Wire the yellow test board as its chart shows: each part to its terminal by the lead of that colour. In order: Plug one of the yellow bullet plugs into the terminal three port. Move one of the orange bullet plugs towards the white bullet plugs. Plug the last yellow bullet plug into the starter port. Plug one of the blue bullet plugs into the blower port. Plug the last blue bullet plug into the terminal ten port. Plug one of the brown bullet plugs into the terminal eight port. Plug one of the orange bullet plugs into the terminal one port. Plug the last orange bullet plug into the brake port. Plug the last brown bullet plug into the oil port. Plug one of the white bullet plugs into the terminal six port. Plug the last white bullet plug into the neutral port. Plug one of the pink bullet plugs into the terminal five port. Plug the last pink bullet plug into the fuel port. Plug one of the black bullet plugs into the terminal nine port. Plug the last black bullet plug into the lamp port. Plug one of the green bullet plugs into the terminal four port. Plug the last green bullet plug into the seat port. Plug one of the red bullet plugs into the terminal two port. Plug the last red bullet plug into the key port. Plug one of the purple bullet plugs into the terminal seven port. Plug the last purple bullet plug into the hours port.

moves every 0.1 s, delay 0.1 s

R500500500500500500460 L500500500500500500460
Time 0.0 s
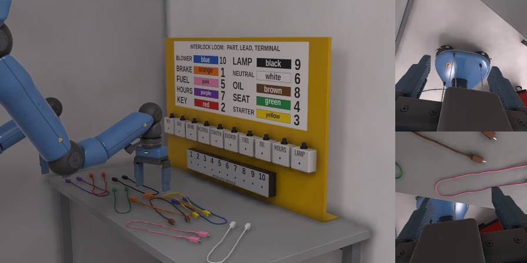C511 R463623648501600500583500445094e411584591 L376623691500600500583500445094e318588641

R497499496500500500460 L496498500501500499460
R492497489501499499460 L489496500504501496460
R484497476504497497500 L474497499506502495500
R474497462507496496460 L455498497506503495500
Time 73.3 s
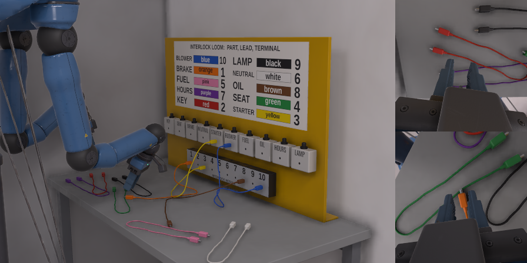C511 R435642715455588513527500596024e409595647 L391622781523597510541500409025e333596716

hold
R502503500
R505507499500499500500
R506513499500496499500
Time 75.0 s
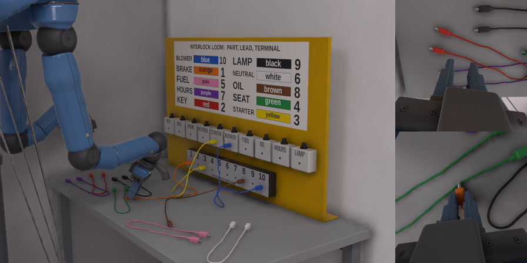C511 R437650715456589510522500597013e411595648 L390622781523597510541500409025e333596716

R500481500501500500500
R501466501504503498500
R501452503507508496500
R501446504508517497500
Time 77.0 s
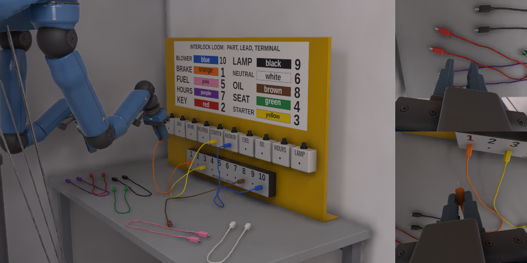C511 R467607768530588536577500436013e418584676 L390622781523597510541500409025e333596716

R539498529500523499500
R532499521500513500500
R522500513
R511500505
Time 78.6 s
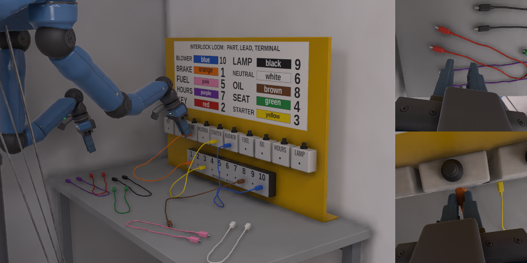C511 R488606784538589525555500417013e431563699 L390621781523597511541500409025e333596716

R513501507502500498500
R512500507
R507500504
R503500500
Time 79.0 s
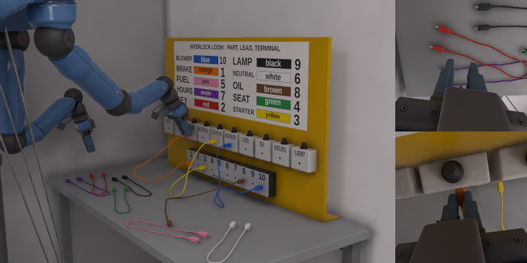C511 R488606784538589525556500417013e432561699 L389621781524597511541500409025e333596716

R502500500
R502500500
hold
hold
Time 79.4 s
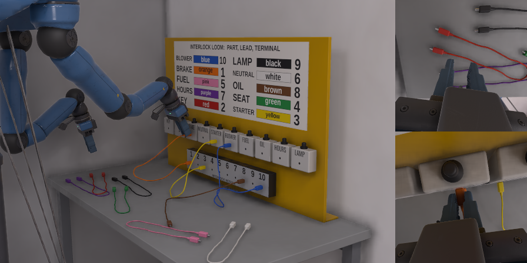C511 R488606784538589526556500417013e431564698 L390622781523597510541500409025e333596716

hold
R503500500501500499511
hold
R502500500
hold
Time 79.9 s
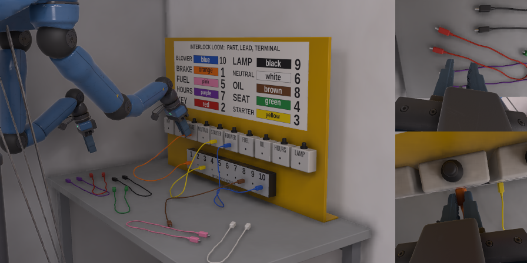C511 R488606784539588526556500417013e430564698 L390622781523597510541500409025e333596716

hold
hold
R498498498
R491492494
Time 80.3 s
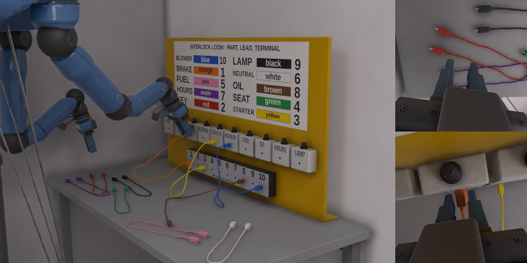C511 R489606784539588527556500417024e430564697 L391622781523597510541500409025e333596716

R483485488500501500500
R473476478499505500500
R470476466499509500500
R480491449500514500500
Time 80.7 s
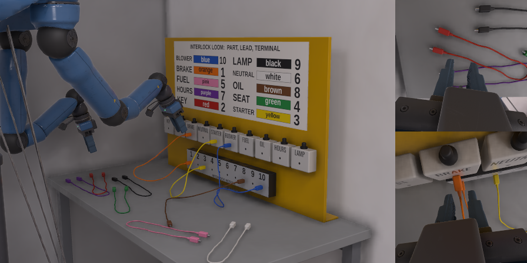C511 R482599778540588525553500415024e426570694 L390622781523597510541500409025e333596716

R491506438500518500500
R499513434499521500500
R502515434499524500500
R502516435500527500500
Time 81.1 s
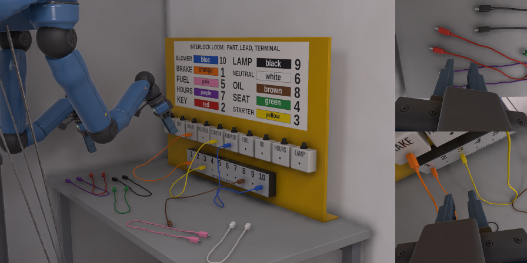C511 R476599754545588515530500405024e420582680 L390622781523597510541500409025e333596716

R501516435499528500500
R501516436499529501500
R501516437500530500500
R502516437501530498500
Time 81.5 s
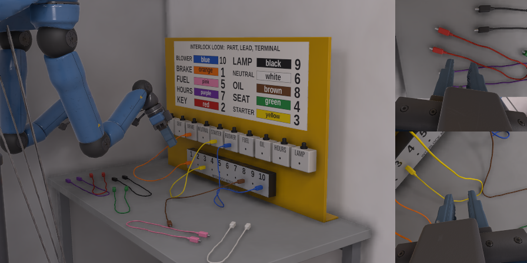C511 R477606725547588496490501401024e416590665 L390622781523597510541500409025e333596716

R502516437502529497500
R501516436503528497500
R501516437504527497500
R500516437503527497500
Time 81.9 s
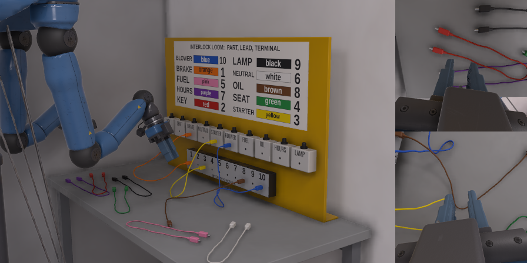C511 R478613698544587479449506414024e410595650 L390622781523597510541500409025e333596716

R500516437501527498500
R499516437500526500500
R499517438500525502500
R499519438499524504500
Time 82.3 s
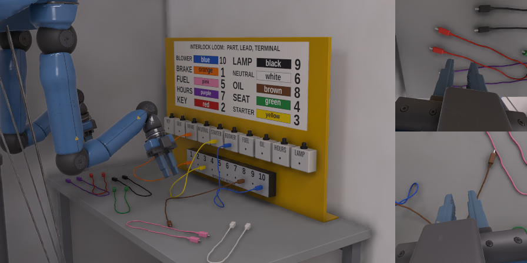C511 R477620670535587466419510442024e403597638 L390622781523597510541500409025e333596716

R498525444498522505500
R497535458498519506500
R498539473498514505500
R499533488498507503500
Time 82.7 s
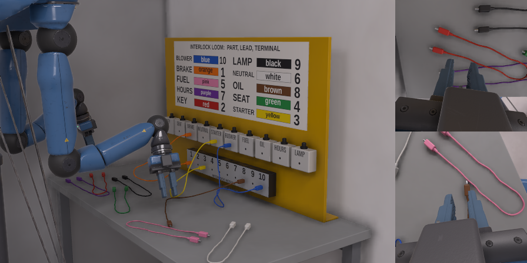C511 R477632646515589456404503472024e399597635 L390622781523597510541500409025e333596716

R500521498499502501500
R500509501
hold
hold
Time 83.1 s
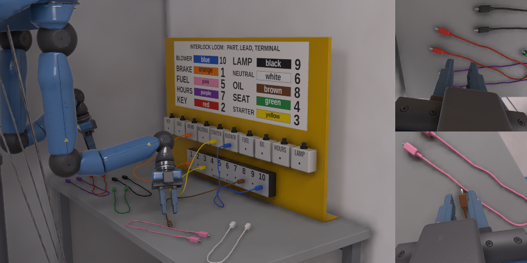C511 R477642643510588454402500479024e399597635 L390622781523597510541500409025e333596716

hold
R499503502
R499508504
R499514504500501500500
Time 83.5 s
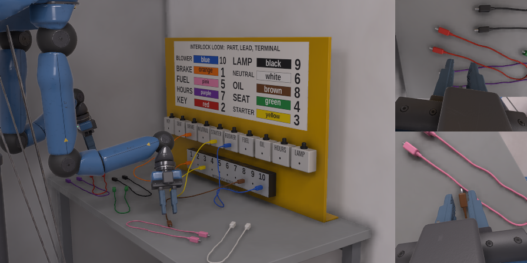C511 R476642643510588454402500478024e399597635 L390622781523597510541500409025e333596716

R499518503
R499515501
R499510500
R500506500
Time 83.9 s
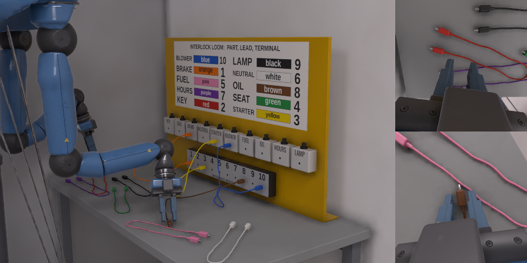C511 R476649645510588454402500479024e400597635 L390622781523597510541500409025e333596716

hold
hold
R500500500500501500500
hold
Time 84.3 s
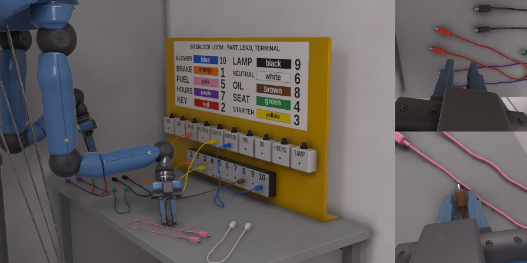C511 R476651645510588454402500479024e400597635 L390622781523597510541500409025e333596716

hold
R500500500501500500476
hold
hold
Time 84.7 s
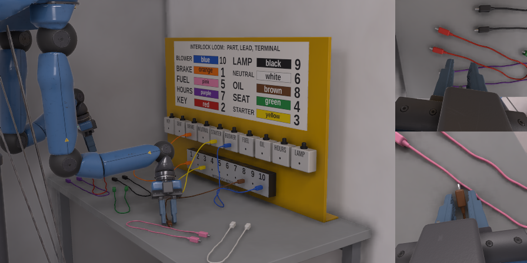C511 R476651645509588454402500480024e400597635 L390622781523597510541500409025e333596716

hold
hold
hold
R500498500
R500491500
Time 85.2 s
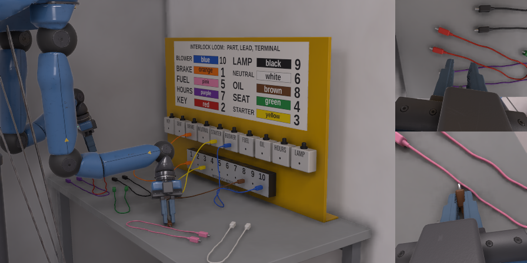C511 R476651645509589454402500480013e400597635 L390622781523597510541500409025e333596716

R500480500
R500464500500498500500
R501450500499495499500
R503444500500487497500
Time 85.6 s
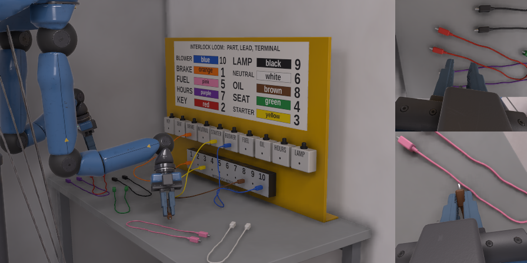C511 R476641645510589455402500479013e399597635 L390622781523597510541500409025e333596716

R507445502500478495500
R518453509499472498500
R530463516498469502500
R540477521498467503500
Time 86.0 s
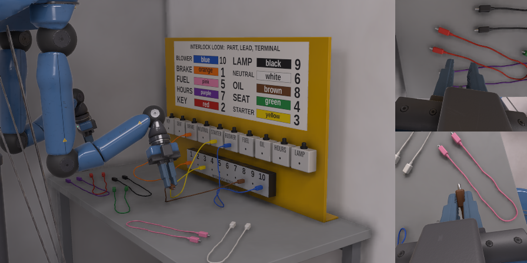C511 R480618647527588460413504451013e399597635 L390622781523597510541500409025e333596716

R544488523499466502500
R544492523500465501500
R541493524500464500500
R540494524501464500500
